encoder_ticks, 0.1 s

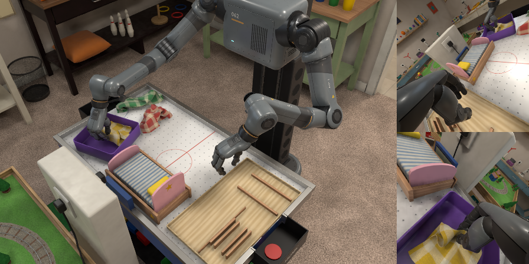R joints 33 31 -18 74 40 -71 -3, 667 -284 48, -17 -5 -98, 93 32 -18, 0, tips 16 36 123, 24 50 125, 6 48 125, -13 48 121. L joints 5 30 -6 126 38 -84 -2, 515 232 148, 1 1 -100, -87 49 0, 30, tips 17 -24 123, 26 -70 124, 6 -70 124, -15 -70 121. Torso joints 629. Base. Camera 1134 753 1070, -50 -52 -69, -70 72 -4
2419,2395,1841,2888,2499,1245,2018,0,16,36,123,24,50,125,6,48,125,-13,48,121,2103,2394,1978,3480,2475,1087,2028,30,17,-24,123,26,-70,124,6,-70,124,-15,-70,121,629,0,0,2048

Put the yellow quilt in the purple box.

2455,2377,1824,2817,2501,1265,2005,0,19,58,113,23,33,117,6,40,120,-13,48,121,2103,2394,1978,3480,2476,1087,2028,30,17,-23,123,25,-70,124,6,-70,124,-14,-70,121,629,0,0,2048
